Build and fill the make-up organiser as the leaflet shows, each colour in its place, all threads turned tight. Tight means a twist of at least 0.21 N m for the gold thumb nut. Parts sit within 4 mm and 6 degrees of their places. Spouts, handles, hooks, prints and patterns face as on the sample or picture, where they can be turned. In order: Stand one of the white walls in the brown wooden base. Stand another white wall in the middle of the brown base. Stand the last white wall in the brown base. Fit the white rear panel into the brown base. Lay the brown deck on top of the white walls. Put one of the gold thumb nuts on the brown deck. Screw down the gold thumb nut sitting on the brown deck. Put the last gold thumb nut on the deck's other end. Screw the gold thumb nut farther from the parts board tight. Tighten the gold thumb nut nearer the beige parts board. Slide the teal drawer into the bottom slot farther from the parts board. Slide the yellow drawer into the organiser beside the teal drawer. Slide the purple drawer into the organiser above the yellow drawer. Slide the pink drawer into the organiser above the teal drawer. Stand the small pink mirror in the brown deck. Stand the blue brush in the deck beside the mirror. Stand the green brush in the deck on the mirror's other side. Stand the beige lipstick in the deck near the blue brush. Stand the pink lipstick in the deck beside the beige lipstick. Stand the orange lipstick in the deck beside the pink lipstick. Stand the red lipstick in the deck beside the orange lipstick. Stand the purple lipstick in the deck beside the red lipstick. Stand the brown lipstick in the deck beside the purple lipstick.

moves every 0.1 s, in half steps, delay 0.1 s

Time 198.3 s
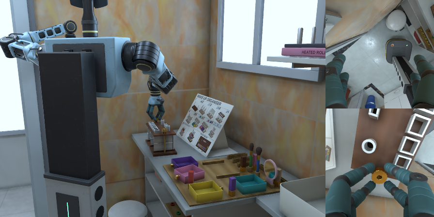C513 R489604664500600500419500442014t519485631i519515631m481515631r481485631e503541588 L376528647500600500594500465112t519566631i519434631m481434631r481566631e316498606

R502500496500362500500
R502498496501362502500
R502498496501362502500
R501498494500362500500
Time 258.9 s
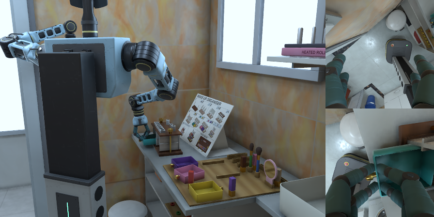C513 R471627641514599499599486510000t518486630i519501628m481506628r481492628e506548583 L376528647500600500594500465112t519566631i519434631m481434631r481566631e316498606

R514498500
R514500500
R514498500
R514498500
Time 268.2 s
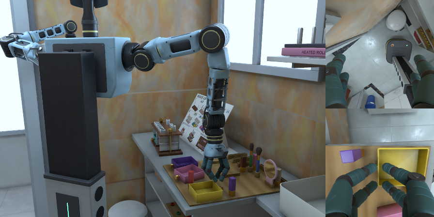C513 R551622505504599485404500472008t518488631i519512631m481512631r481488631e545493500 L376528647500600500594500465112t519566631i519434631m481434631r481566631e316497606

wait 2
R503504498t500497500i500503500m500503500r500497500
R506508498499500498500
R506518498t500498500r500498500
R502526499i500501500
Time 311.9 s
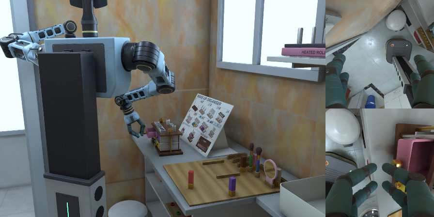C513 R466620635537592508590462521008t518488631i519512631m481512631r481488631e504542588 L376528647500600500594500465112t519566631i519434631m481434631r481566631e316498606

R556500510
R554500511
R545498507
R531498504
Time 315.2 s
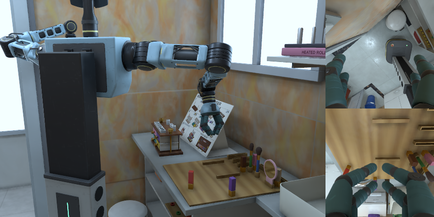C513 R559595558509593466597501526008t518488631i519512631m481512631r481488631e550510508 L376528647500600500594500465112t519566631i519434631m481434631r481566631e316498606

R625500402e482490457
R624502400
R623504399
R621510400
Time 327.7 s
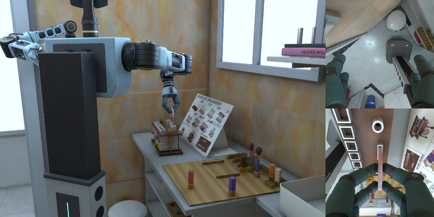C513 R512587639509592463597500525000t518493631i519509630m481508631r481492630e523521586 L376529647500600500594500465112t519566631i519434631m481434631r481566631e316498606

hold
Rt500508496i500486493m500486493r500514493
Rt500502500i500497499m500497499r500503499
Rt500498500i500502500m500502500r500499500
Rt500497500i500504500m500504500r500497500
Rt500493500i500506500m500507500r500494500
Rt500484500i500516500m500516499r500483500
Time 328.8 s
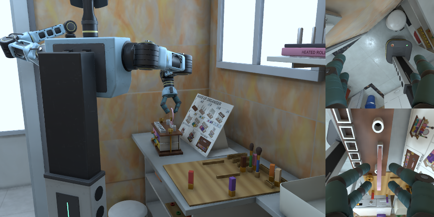C513 R512587639509592463597500525032t518476631i519524631m481524631r481476631e523521586 L376528647500600500594500465112t519566631i519434631m481434631r481566631e316498606

R501496494
R502484496
R502468496
R501452497
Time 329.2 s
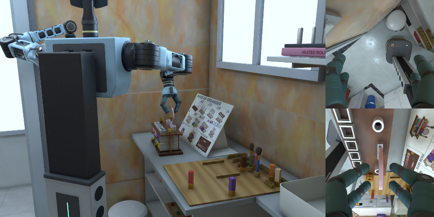C513 R512587639510592463597500525033t518475631i519524631m481525631r481476631e524521586 L376528647500600500594500465112t519566631i519434631m481434631r481566631e316498606

R504444491
R516448476
R533458455
R557472426501502502500
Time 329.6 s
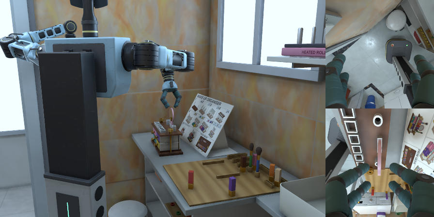C513 R512578638510593463597500525033t518475631i519524631m481525631r481475631e527517585 L376529647500600500594500465112t519566631i519434631m481434631r481566631e316498606

R578480403503506501500
R593490385508518502500
R599500376511530502500
R601512372514538503500
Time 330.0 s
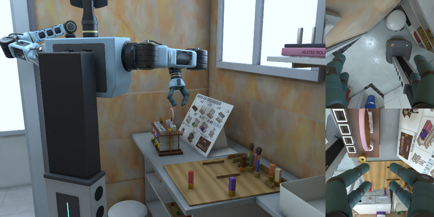C513 R523575625508593465598500522033t518475631i519524631m481525631r481475631e541515570 L376528647500600500594500465112t519566631i519434631m481434631r481566631e316498606

R603520371515540502500
R601526372515540502500
R600530373517540501500
R601532375516540499500
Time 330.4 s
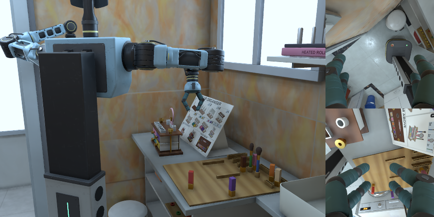C513 R540577603500597474600500500033t518475631i519524631m481525631r481475631e553514542 L376528647500600500594500465112t519566631i519434631m481434631r481566631e316498606

R602534376515540498500
R600534378517540497500
R600534378516540495500
R601534379516540495500
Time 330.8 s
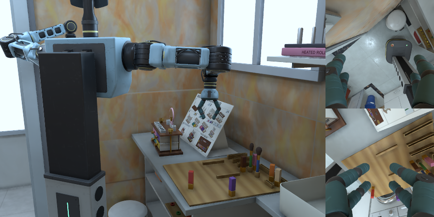C513 R558583583495599484597501476033t518475631i519524631m481525631r481475631e552512517 L376528647500600500594500465112t519566631i519434631m481434631r481566631e316498606

R601532379516540492500
R601534379515538490500e467482422
R599534380514536491500e468488435
R600536382512530493500e476496454
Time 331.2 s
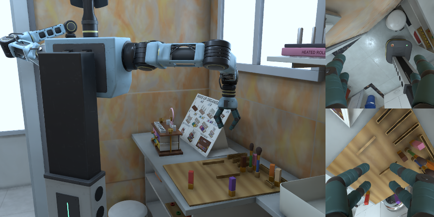C513 R575589562496600495589501454033t518475631i519524631m481525631r481475631e547507500 L376528647500600500594500465112t519566631i519434631m481434631r481566631e316498606

R597536384507522493500e485498472
R589534394e493500488
R576532411e501504502
R555526437
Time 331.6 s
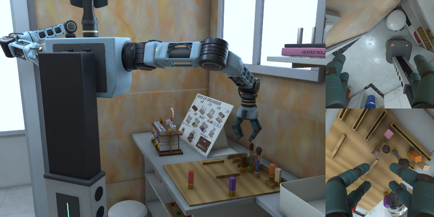C513 R592596543499600501581501442033t518475631i519524631m481525631r481475631e544507494 L376528647500600500594500465112t519566631i519434631m481434631r481566631e316498606

R534520460
hold
R505504492
hold
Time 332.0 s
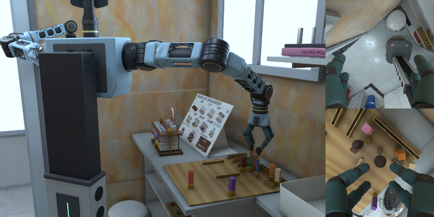C513 R599600534500600501581501442033t518475631i519524631m481525631r481475631e544508496 L377528647500600500594500465112t519566631i519434631m481434631r481566631e316498606

hold
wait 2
R497498499
R494498502
hold
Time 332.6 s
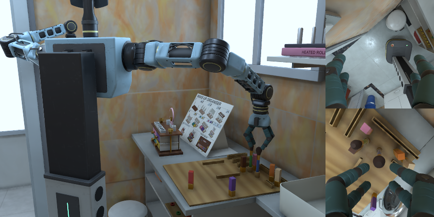C513 R600600534500600500581500442033t518475631i519524631m481525631r481475631e545508496 L377528647500600500594500465112t519566631i519434631m481434631r481566631e316498606

hold
hold
hold
R498516497
R498536497498502501500
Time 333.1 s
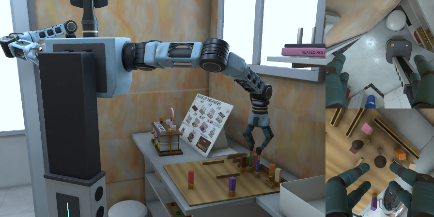C513 R599600535500600500581500442033t518475631i519524631m481525631r481475631e544508496 L376528647500600500594500465112t519566631i519434631m481434631r481566631e316498606

R498550497
R499552498
R499548498500500500500
R498542497
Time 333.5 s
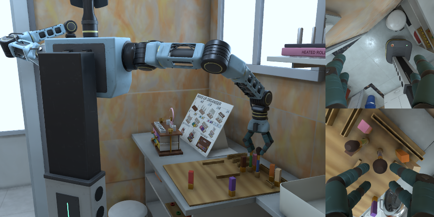C513 R599607534499600500581500441033t518475631i519524631m481525631r481475631e547509499 L376528647500600500594500465112t519566631i519434631m481434631r481566631e316498606

R499532498
R499522498
hold
hold
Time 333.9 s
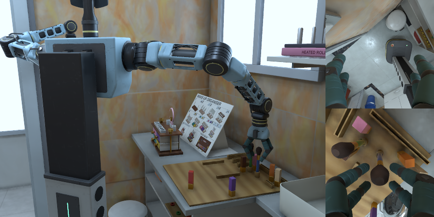C513 R599614534499600500581501441033t518475631i519524631m481525631r481475631e548511503 L377528647500600500594500465112t519566631i519434631m481434631r481566631e316498606

hold
hold
Rt500505500i500496500m500495500r500505500
hold
Rt500505500i500496500m500495500
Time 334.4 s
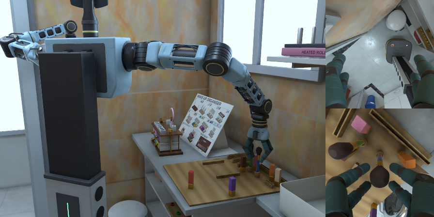C513 R599614534499600500581500441029t518478631i519523631m481523631r481477631e548511504 L376528647500600500594500465112t519566631i519434631m481434631r481566631e316498606

Rt500505500i500496500m500495500r500505500
Rt500505500i500496500m500495500r500505500
Rt500505500i500496500m500495500
Rt500505500i500496500m500495500r500505500
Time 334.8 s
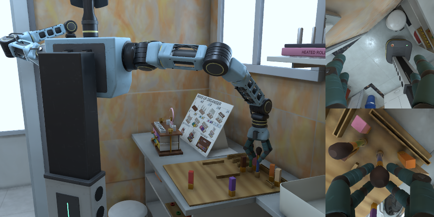C513 R599614534499600500581500441019t518484631i519518631m481517631r481483631e548511504 L376528647500600500594500465112t519566631i519434631m481434631r481566631e316498606

Rt500505500i500496500m500495500r500504500
Rt500505500i500496500m500495500r500504500
Rt500505500i500496500m500495500r500505500
Rt500500499i500501500m500495500
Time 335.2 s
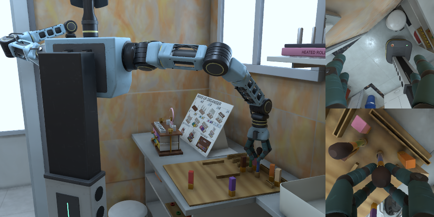C513 R599614534499600500581500441011t518489631i519515631m481511631r481488631e548511504 L376528647500600500594500465112t519566631i519434631m481434631r481566631e316498606

Rt500499499m500495500r500505500
Rm500495500r500505500
Rr500505500
Rt500502500i500497499m500497499r500502499
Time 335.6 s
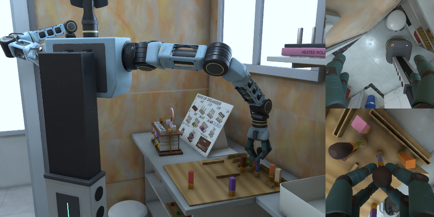C513 R599614534499600500581500441012t518488631i519517631m481507631r481492631e548511504 L377528647500600500594500465112t519566631i519434631m481434631r481566631e316498606

Rt500505498i500491497m500493496r500507496
Rt500508497i500486495m500488493r500511494
Rt500508496m500487493r500512494
Rt500508497m500488494
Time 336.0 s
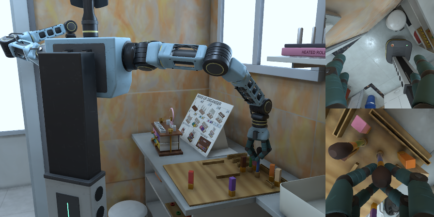C513 R599614534499600500581500441009t518489630i519514630m481505630r481494630e548511504 L376528647500600500594500465112t519566631i519434631m481434631r481566631e316498606

hold
hold
R497486499
R497470499
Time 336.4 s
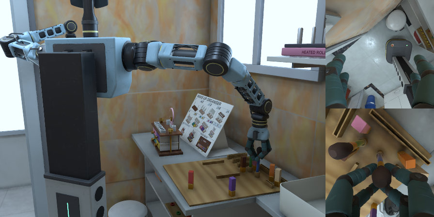C513 R599614534499600500581500441008t518490630i519514630m481505630r481494630e548511504 L377528647500600500594500465112t519566631i519434631m481434631r481566631e316498606

R496446500
R490426504
R474406519500502500500e471478447
R453396537500506500500e470480448
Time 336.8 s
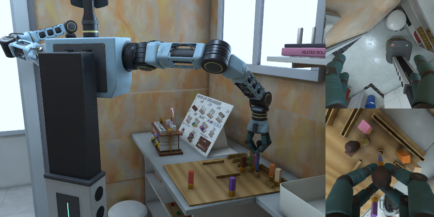C513 R598605535500600500581500441008t518490630i519514630m481505630r481494630e546509499 L377528647500600500594500465112t519566631i519434631m481434631r481566631e316498606

R429398559500516500500e471482454
R411406573500524500500e476482466
R400416585500530500500e485486481
R393426589499532503500e495496492
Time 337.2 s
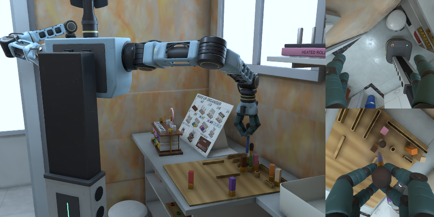C513 R587588545500600500575500434008t518490630i519514630m481505630r481494630e541505491 L376528647500600500594500465112t519566631i519434631m481434631r481566631e316498606

R390432596499532503500
R391438597501532502500
R392442602501532502500
R394446605501534502500
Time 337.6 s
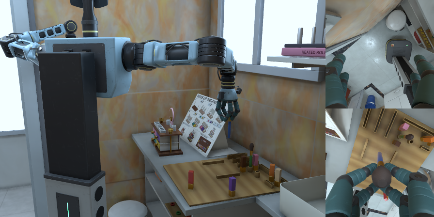C513 R569577561501600500561499421008t518490630i519514630m481505630r481494630e542505491 L376528647500600500594500465112t519566631i519434631m481434631r481566631e316497606

R394450610499534503500
R396454613498532501500
R400458615500532500500
R402460619500532500500
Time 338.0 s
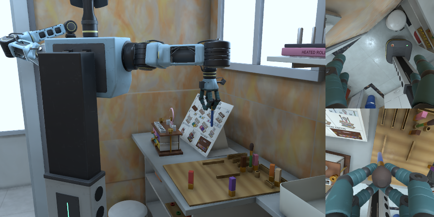C513 R552568580500600499545499411008t518490630i519514630m481505630r481494630e548507502 L376528647500600500594500465112t519566631i519434631m481434631r481566631e316497606

R405462619501532502500
R406466621501532502500e518516645
R407468623500532500500e506506648
R410468623500534500500e491502650
